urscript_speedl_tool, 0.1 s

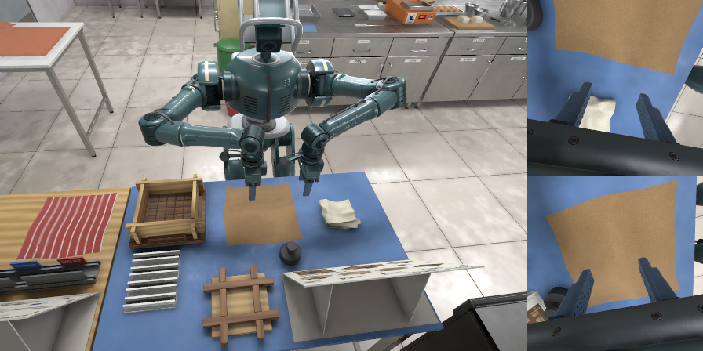R -11 724 627, -1 100 -1, -11 0 99, 60. L 168 726 653, 0 100 0, -11 0 99, 60. Base. Camera 862, 3 72 69, 100 -4 0

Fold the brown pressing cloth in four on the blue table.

speedl(in_tool([0.000, 0.000, 0.000, 0.00, 0.00, 0.00]), a=5) # right
rq_move(116) # right
speedl(in_tool([0.000, 0.000, 0.000, 0.00, 0.00, 0.00]), a=5) # left
rq_move(116) # left
set_base([0.000, -0.110, 0.00])
